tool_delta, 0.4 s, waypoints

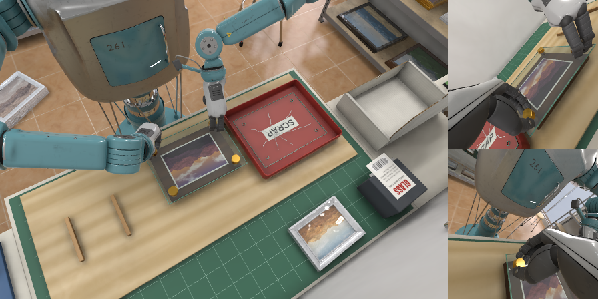R -155 704 341, 0 100 -1, 23 1 97, 16, tips 15 33 124, 24 63 125, 6 65 125. L 11 704 440, 0 100 0, -30 0 95, 17, tips 15 -30 124, 25 -62 126, 6 -62 125. Base. Camera 768, 6 89 45, 100 -6 0

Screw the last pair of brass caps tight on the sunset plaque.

R500501500499500587485t502516495i498490497m500492497 L501501500499500586485t503482494i497512496m500506498 B500500500
